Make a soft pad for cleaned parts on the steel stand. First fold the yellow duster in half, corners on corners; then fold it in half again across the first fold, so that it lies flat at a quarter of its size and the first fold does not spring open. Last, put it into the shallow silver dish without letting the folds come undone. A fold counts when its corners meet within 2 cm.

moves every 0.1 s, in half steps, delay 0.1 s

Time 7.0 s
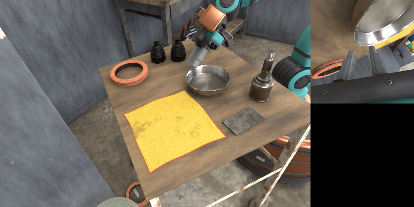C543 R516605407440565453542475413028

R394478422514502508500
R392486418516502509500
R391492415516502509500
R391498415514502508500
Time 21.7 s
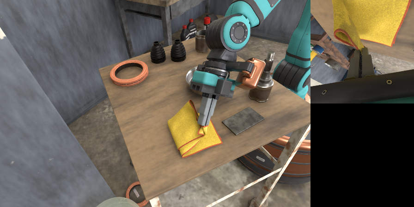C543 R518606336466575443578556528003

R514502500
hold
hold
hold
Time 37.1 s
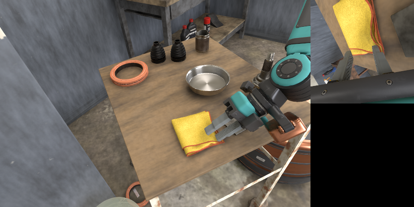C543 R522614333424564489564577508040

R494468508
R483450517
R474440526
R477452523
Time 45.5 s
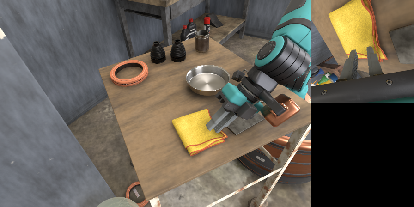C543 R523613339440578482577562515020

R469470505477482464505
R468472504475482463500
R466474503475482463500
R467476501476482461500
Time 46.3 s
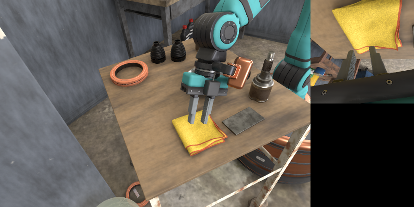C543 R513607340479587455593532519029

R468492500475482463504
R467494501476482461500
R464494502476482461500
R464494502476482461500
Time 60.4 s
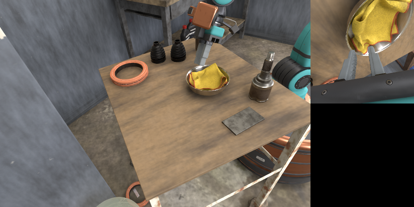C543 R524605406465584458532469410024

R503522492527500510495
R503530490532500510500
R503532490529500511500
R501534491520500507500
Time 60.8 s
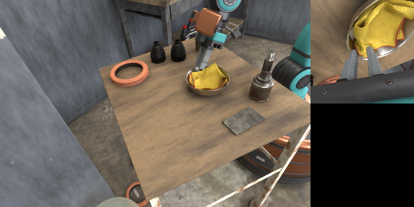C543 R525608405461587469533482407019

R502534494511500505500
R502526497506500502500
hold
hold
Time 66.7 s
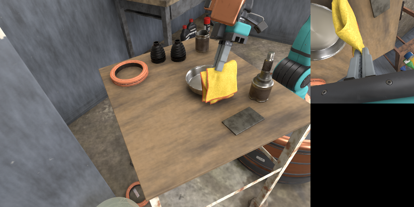C543 R532591375466583456532466411003

R479526578510500503500
R479532574512500504500
R481538568514502505500
R483544562515502506500
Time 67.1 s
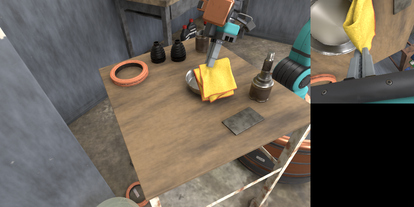C543 R528595388464585461532472410003

R485548558515502506500
R487548552514500505500
R489548546512500504500
R491548540510500503500
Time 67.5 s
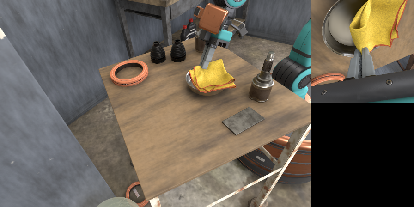C543 R526603396462586467533480408003

R494546535509500504500
R495544531509500504500
R496542527509500504500
R497530518
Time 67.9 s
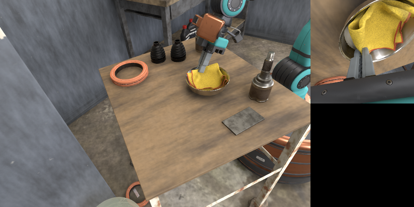C543 R525611402460587472533485407003

hold
hold
hold
hold
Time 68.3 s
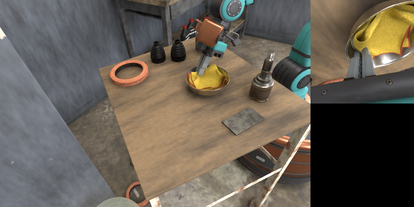C543 R524614404459588474533487407003

R502496497500500500512
R503490495500500500514
R505474496
R506456499
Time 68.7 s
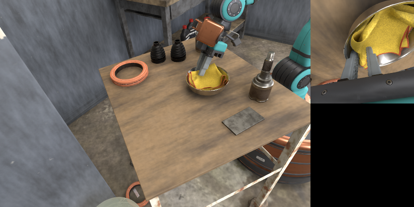C543 R524613403459588474533487407017

R506440499
R506436495502496501500
R505446486504484501500
R502464480507470500500
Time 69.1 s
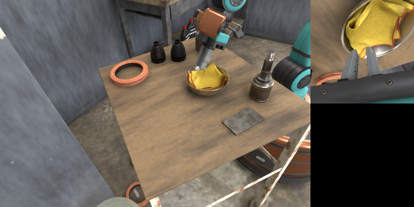C543 R525604402460588474535488407017

R501480471507458500500
R500494466509454501500
R501500461509452501500
R502504460510452500500
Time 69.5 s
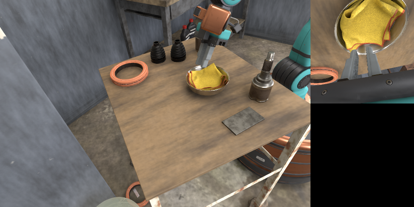C543 R525602398465589470553492416017

R502506460510452500500
R503506458508452499503
R503508458508452499500
R505510459510450500500
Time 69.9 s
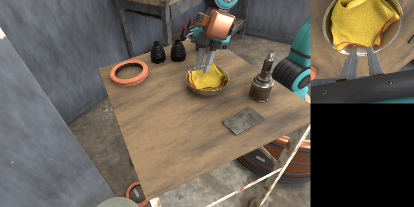C543 R525603392474591467573496432020

R505512459509450501500
R505512462509454501500
R504508471506466499500
hold
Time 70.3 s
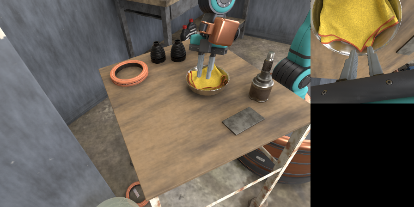C543 R525605385482592466589500454020

R502500494
R503498500500498500500
R502496501
hold
hold
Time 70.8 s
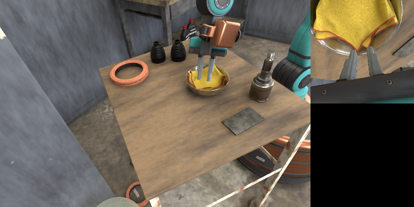C543 R525605384485593466591500459020

R502498501
R502504501507500497500
R501514498519502491500
R500522497532502486497
R498528496539502483500
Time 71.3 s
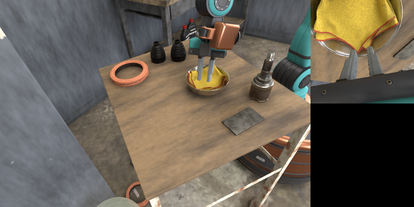C543 R525607384487595471591500458020

R496528495537502482500
R497524493530502485500
R496520492523502489500
R497518488515500493500
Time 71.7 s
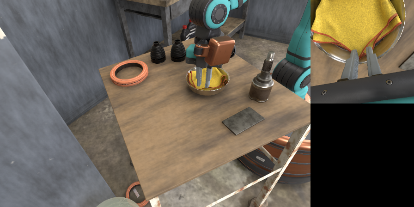C543 R525611383496599489590499457017

R495512489510500497500
hold
hold
hold
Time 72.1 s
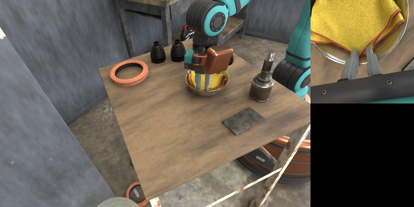C543 R524613381498600495590500457017

R501500498
hold
hold
hold
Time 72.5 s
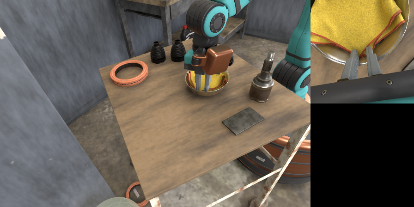C543 R524614381498600495590500457017

hold
hold
R502498501500500500496
hold
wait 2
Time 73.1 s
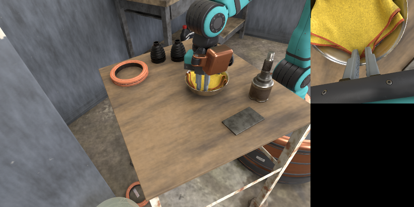C543 R524614381498600496590500457013

hold
hold
hold
hold
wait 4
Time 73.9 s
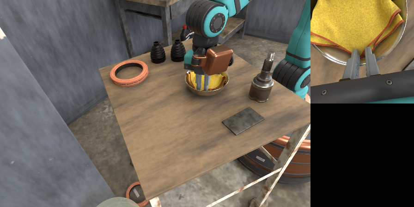C543 R524614381498600496590500457013

hold
hold
hold
hold
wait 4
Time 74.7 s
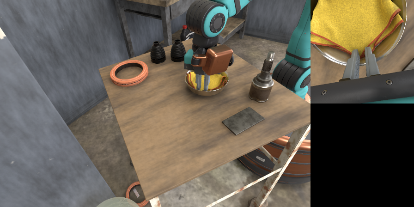C543 R524614381498600496590500457013

hold
hold
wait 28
R502498501500500500496
hold
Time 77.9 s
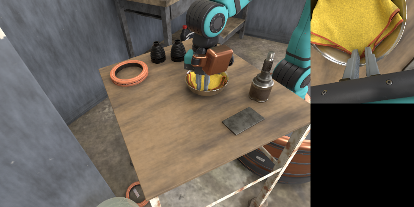C543 R524614381498600496590500457011

hold
hold
R502498501497500500497
hold
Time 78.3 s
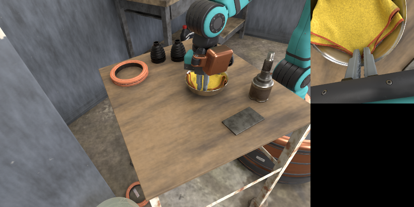C543 R524614381498600496590500457000

R502496501500500500507
R502496501500500500500
hold
R502498501
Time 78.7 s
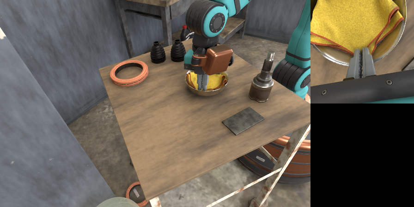C543 R524614381498600495590500457004

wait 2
R504486505495500504505
R506474509488500506516
R506458509476500513500
R503452507468500514500
R502460504474500513500
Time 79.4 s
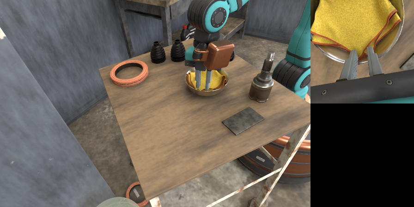C543 R524611381495599490590500457020

hold
R500488500492500504500
hold
R502498501
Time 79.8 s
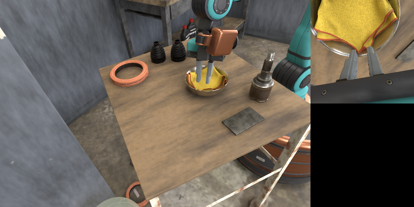C543 R524606382490597479590500457020

hold
R503500502503500500500
R503506502515498493500
R503512502528498488497
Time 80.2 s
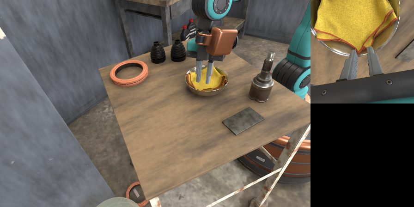C543 R524606382490597479590500457020

R503518502539498483500
R504520505543496481500
R504522505543496481500
R502522504540498482500
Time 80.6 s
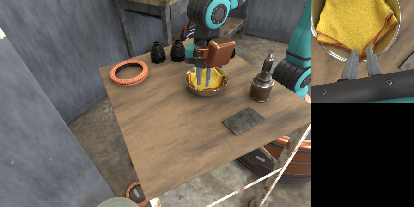C543 R525609382499600498591500458017

R503524500530498485500
R501524498521500491500
R502518497
R500510497
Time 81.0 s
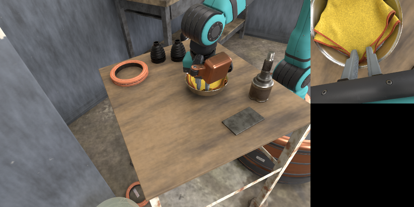C543 R525613382506599514591500459017

R500504497501500498497
R498500496500500500509
R500498497
R501498496500500500497
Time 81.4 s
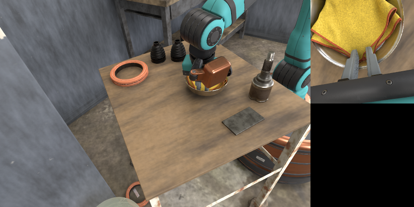C543 R524615381507598516591500459016

R501498496
R499498494500500500497
hold
R498496496500500500497
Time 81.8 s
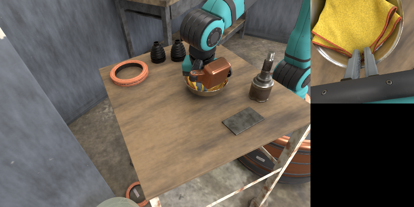C543 R524615381507598516591500459010

hold
R498498496498500499497
R501498496
R501498496499500502505
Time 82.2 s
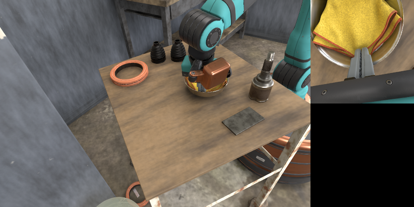C543 R524614380508598516591500459002

R501498496
R500498497
hold
hold
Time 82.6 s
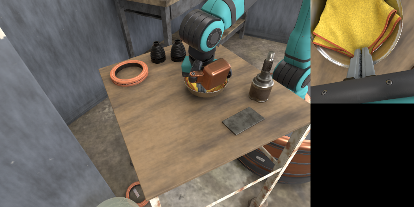C543 R524614379507598516591500459003

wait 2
R502496501
R502490504497500500500
R504482508494500501500
R504470508484500506500
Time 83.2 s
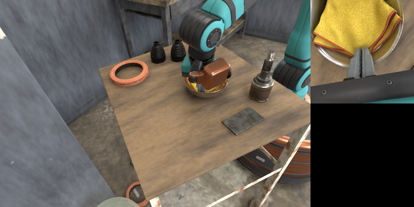C543 R524614379507598516591500459003

R502460504474500513507
R500456497464500516500
R497460490460500518512
R493466485460500518500
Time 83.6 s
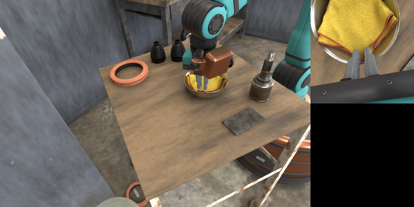C543 R524609380502600505591500459010

R494470484460500518500
R495476489471500513500
hold
hold
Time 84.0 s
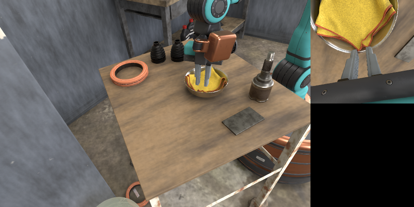C543 R523605377493598484591500459016

hold
hold
R505506506513498495500
R507514510528496488500
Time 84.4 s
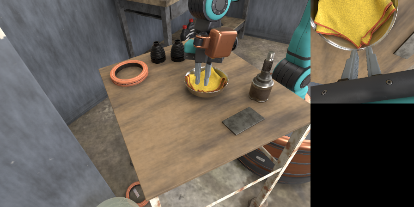C543 R523604377492598481591500459016

R510520514540494485500
R510522514546494481500
R510524514544496483500
R508526513540496485500
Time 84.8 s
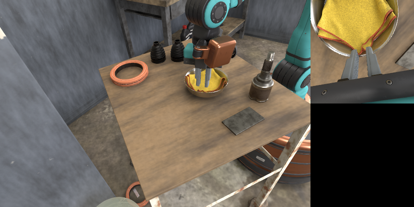C543 R524607379499600498592500462016

R506530509532498486500
R504528505524498490500
R503522500515500493500
R501512496
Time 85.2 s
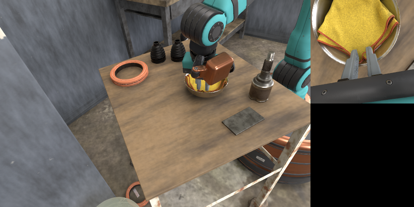C543 R524612380507598517593500463016

R501504496
R498500496
R498498496
R500498497500500500497
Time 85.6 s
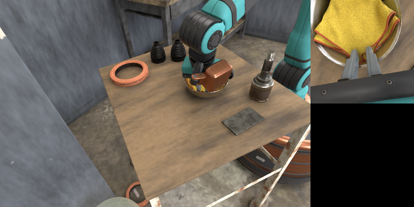C543 R524614379508597521593500463016

R500498497
R500496497500500500494
R501496496
R501496496499500502497
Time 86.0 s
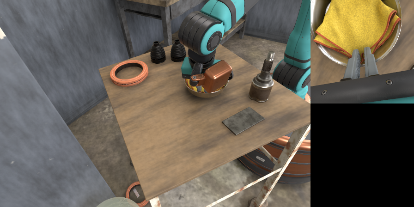C543 R524614379509597521593500463010

R500498497
R500498497499500502497
R500498497
R500498497500500500505
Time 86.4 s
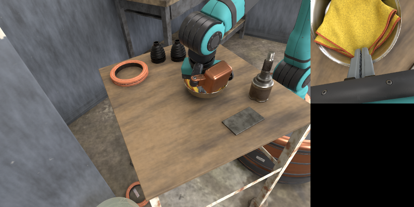C543 R524614378508597521593500463002

R500498497
R500498497
R500496497498500499497
R501496498
